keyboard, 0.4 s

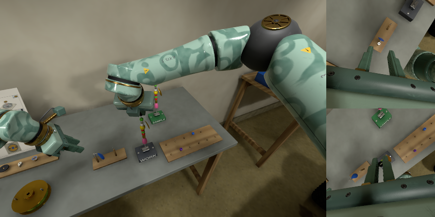R -81 351 381, 3 89 46, 100 0 -7, 11. L -316 453 306, 33 89 31, 69 0 -73, 34. Base. Camera 1464, 0 66 75, 100 0 0

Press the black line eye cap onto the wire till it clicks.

R> f9 x10
